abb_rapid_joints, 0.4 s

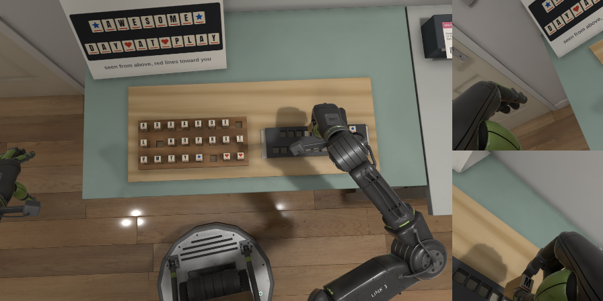R joints 78 76 -62 108 69 -79 40, 488 -398 131, -1 0 -100, 99 -17 0, 4, tips 15 34 124, 15 62 125, 6 45 63, -10 42 56, -22 42 51. L joints 95 63 -59 106 77 -96 38, 481 312 244, 0 0 -100, -100 0 0, 96, tips 15 12 123, 21 -106 124, 4 -106 125, -13 -107 122, -28 -104 102. Torso joints 292. Base. Camera 329 -125 1060, 15 -3 -99, -20 -98 -1
T_ROB_R: MoveAbsJ [78.5,76.2,-61.7,107.8,68.9,-78.8,39.6], vmax, fine, tool0;
T_ROB_R: g_MoveTo 4.0;
T_ROB_R: Set_thumb [15.2,34.4,124.3];
T_ROB_R: Set_index [15.3,62.1,125.1];
T_ROB_R: Set_middle [6.1,44.7,62.8];
T_ROB_R: Set_ring [-10.5,42.0,56.3];
T_ROB_R: Set_little [-21.8,41.6,51.0];
T_ROB_L: MoveAbsJ [95.3,62.8,-58.9,105.7,77.2,-95.9,38.4], vmax, fine, tool0;
T_ROB_L: g_MoveTo 96.0;
T_ROB_L: Set_thumb [15.1,12.0,123.1];
T_ROB_L: Set_index [21.1,-105.6,124.2];
T_ROB_L: Set_middle [4.0,-106.2,125.3];
T_ROB_L: Set_ring [-12.5,-106.9,121.5];
T_ROB_L: Set_little [-28.1,-104.4,102.2];
Set_torso [291.7];
Set_base [0.0,0.0,0.0];

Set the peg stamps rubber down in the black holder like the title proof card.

T_ROB_R: MoveAbsJ [72.8,84.0,-62.3,101.6,73.2,-68.0,28.5], vmax, fine, tool0;
T_ROB_R: g_MoveTo 0.0;
T_ROB_R: Set_thumb [16.0,48.6,119.3];
T_ROB_R: Set_index [17.4,48.8,121.0];
T_ROB_R: Set_middle [6.0,44.8,62.8];
T_ROB_R: Set_ring [-10.7,42.3,56.1];
T_ROB_R: Set_little [-21.4,41.5,51.0];
